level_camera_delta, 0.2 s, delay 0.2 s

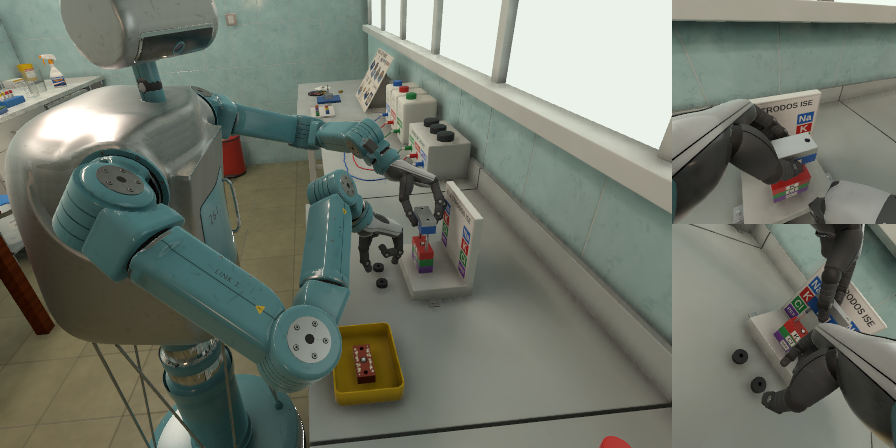R 68 493 657, 0 100 0, 93 0 37, 29, tips 15 16 125, 15 77 126, 7 44 74. L 161 417 698, 6 76 -65, -100 0 -8, 25, tips 15 -26 124, 21 -66 126, 5 -67 125. Base. Camera 561, -3 51 86, 100 6 0

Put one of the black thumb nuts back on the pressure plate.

R500500500500500500490t500507500i501492499m500500499 L500507500500500500486t502483495i500512496m500504498 B500500500
